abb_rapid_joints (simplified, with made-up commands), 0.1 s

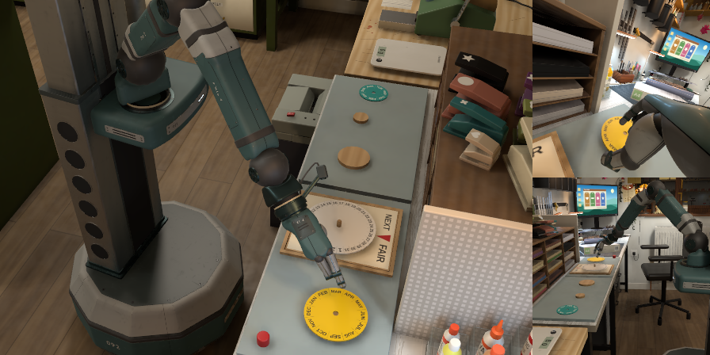R joints 29 38 99 -9 34, 670 -305 76, 45 13 -88, 55 -82 16, 37, tips 15 11 124, 15 83 126, 6 44 74. Torso joints 488. Camera 853 -1060 1002, -30 68 -67, 92 40 0
MoveAbsJ [29.2,37.7,98.8,-9.1,33.8], v10, fine, tool0;
g_MoveTo 37.1;
Set_thumb [15.4,11.1,124.5];
Set_index [15.0,82.7,125.7];
Set_middle [6.2,43.7,74.3];
Set_torso [487.9];

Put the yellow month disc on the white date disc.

MoveAbsJ [30.7,40.6,94.6,-5.7,35.6], v200, fine, tool0;
g_MoveTo 36.9;
Set_thumb [15.4,10.9,124.5];
Set_index [15.7,82.6,125.3];
Set_middle [6.3,43.8,74.0];
